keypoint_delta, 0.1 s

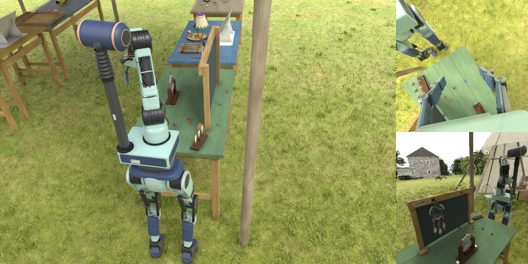R -432 923 1667, -12 99 -7, -90 -8 43, 96. Base. Camera 1360, -3 62 78, 100 5 0

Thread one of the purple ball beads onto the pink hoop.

R522546521445497499517495493 B500500500
